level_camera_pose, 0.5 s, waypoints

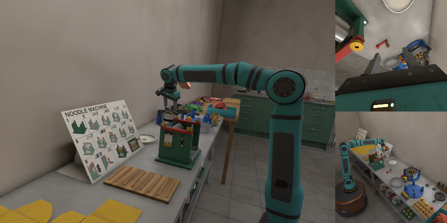R 35 219 1155, 9 89 44, -78 -22 59, 62. Base. Camera 455, 2 21 98, 100 -8 0
R509555539509589544422478559062 B500500500

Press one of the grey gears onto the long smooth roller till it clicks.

R498567555504575566400500506062
